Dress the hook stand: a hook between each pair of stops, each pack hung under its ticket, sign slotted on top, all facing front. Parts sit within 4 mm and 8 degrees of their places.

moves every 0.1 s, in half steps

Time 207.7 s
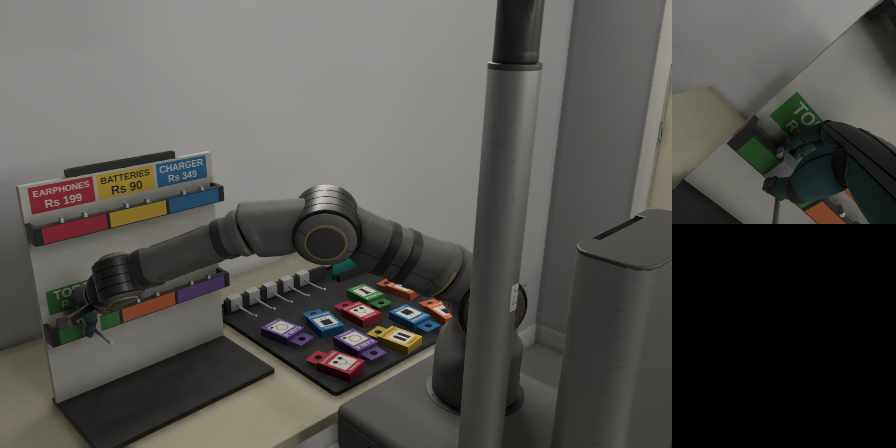C520 R395631486481595525442469575034t515531605i519578605m503578605e496572452

Rt503504499i500498500m501497500
hold
Rm500499500
Rt501502499m500501500
Ri499500500
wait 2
R506472495
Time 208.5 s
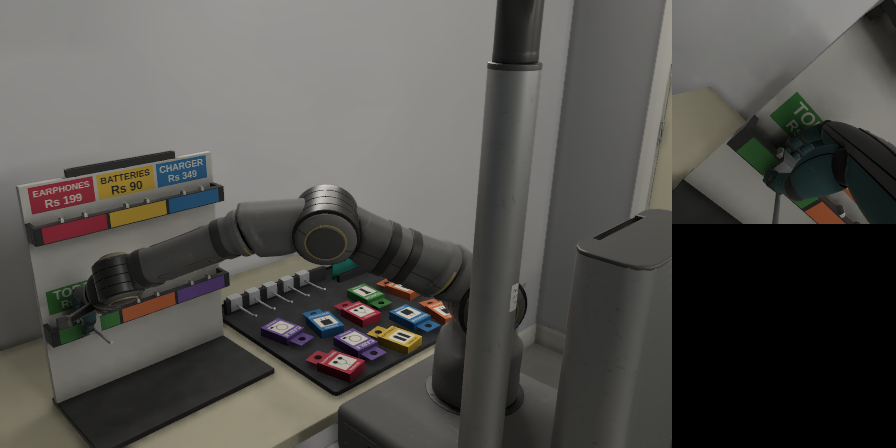C520 R395631486482595525442469575027t519536603i518576605m504576605e496572452

R516448488
R532436473
R549446468499500498500
R569460495494500495500
R585468533488498491500
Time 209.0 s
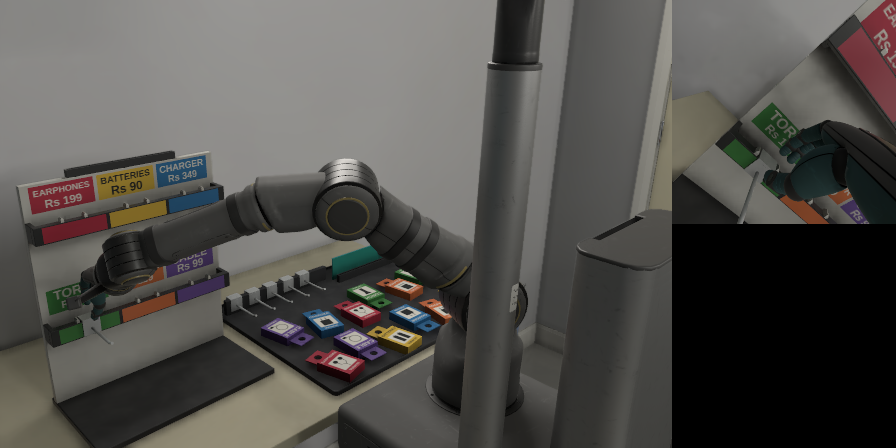C520 R403620482482596524441470575027t519536603i517576605m504576605e503562450

R595478576484496489500
R600484600483496488500
R600490610484496489500
R603492610487496490500
R603494607490498493500
